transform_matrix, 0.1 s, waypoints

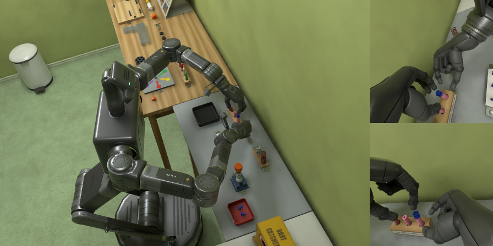R 527 131 70, -10 78 -62, 99 13 1, 15, tips 14 26 125, 15 67 126, 7 43 74, -10 40 66, -22 39 59. L 511 178 114, 1 -1 -100, -87 50 -1, 27, tips 15 -26 125, 24 -67 125, 6 -68 125, -10 -40 66, -22 -39 60. Base. Camera 416 -1013 1466, -8 64 -76, 99 -3 -14
right matrix: -0.091 0.991 -0.098 0.527 0.615 0.133 0.778 0.131 0.784 0.011 -0.621 0.070; gripper: 0.015; thumb: 0.014 0.026 0.125; index: 0.015 0.067 0.126; middle: 0.007 0.043 0.074; ring: -0.010 0.040 0.066; little: -0.022 0.039 0.059
left matrix: -0.496 -0.868 0.008 0.511 -0.868 0.496 -0.012 0.178 0.006 -0.013 -1.000 0.114; gripper: 0.027; thumb: 0.015 -0.026 0.125; index: 0.024 -0.067 0.125; middle: 0.006 -0.068 0.125; ring: -0.010 -0.040 0.066; little: -0.022 -0.039 0.060
base: 0.000 0.000 0.000

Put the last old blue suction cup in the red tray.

right matrix: -0.076 0.991 -0.110 0.528 0.586 0.134 0.800 0.125 0.807 -0.003 -0.590 0.075; gripper: 0.014; thumb: 0.014 0.025 0.125; ring: -0.010 0.040 0.065; little: -0.021 0.039 0.059
left matrix: -0.497 -0.867 0.020 0.523 -0.868 0.497 -0.021 0.170 0.008 -0.027 -1.000 0.089; little: -0.021 -0.039 0.060
